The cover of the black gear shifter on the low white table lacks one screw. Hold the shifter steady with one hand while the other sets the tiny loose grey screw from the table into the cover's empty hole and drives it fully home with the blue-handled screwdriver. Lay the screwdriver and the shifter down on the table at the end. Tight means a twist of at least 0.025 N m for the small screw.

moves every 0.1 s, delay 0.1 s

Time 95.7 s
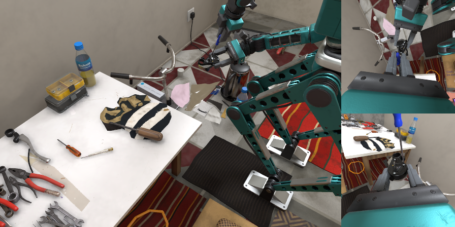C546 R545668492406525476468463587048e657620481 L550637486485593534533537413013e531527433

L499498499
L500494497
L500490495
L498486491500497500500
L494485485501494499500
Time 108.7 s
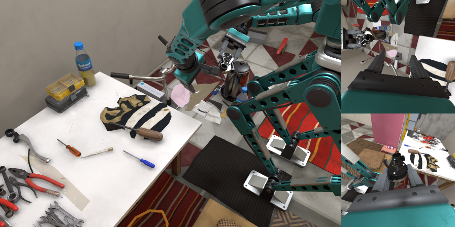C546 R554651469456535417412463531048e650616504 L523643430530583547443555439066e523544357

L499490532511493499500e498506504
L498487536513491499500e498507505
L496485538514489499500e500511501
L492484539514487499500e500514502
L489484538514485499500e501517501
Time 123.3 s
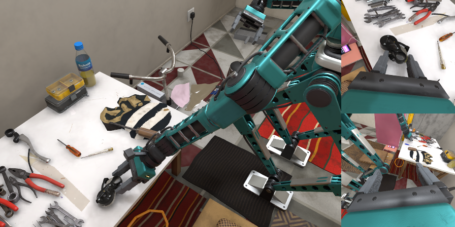C546 R574641495456535417412463531094e668611518 L457685353426564477470500595050e542592356

L500507501
L500506501
L500505501
L500503500
L500502500
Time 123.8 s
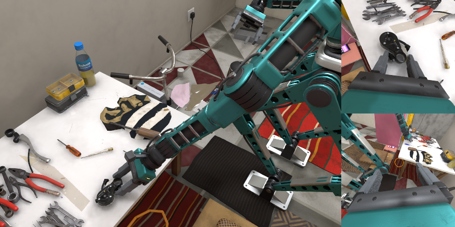C546 R574641495456535417412463531094e668611518 L457688353426563477470500595050e543595361

hold
hold
L500502500500500500516
hold
hold
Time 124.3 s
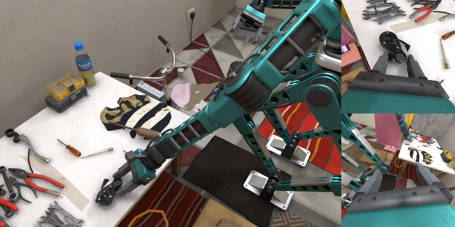C546 R574641495456535417412463531094e668611518 L457689353426563477470500595060e543596362

hold
hold
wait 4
L502498500
L505495501
L509492502
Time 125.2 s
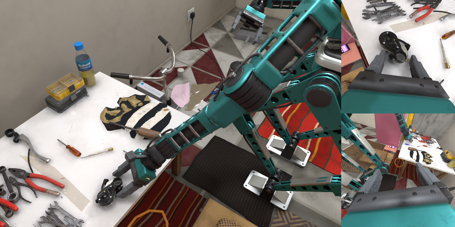C546 R574641495456535417412463531094e668611518 L458688353426563477470500595066e543595361

L513489504
L517484505e499478474
L519480506500501500528
L522476506
L523471507
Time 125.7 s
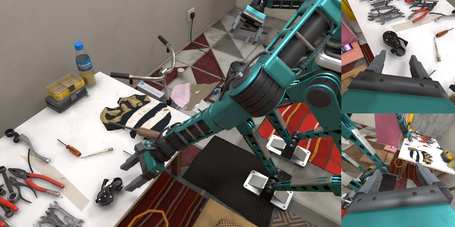C546 R574641495456535417412463531094e668611518 L467679356426563477470500595071e543582345

L524466508
L525464508
L522467507
L519472505
L513480504
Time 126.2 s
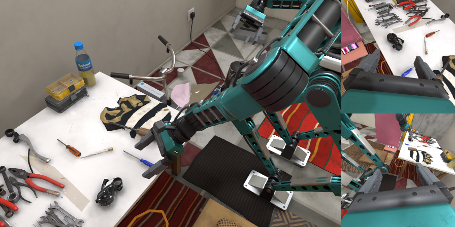C546 R574641495456535417412463531094e668611518 L479663359426563477470500595094e544568336

L508487503
L504494501
hold
hold
hold
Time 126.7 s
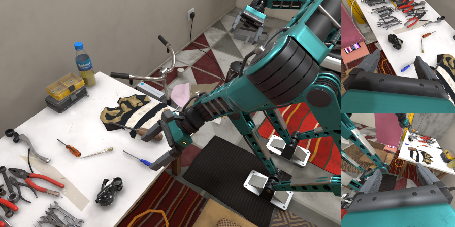C546 R574641495456535417412463531094e668611518 L483656361426563477470500595094e544563334

hold
hold
hold
hold
hold
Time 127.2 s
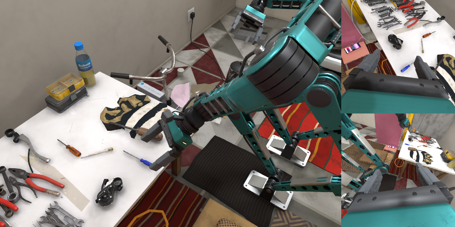C546 R574641495456535417412463531094e668611518 L483656361426563477470500595094e544563334

hold
hold
hold
hold
hold
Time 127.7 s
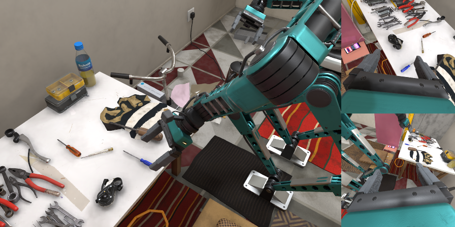C546 R574641495456535417412463531094e668611518 L483656361426563477470500595094e544563334

done
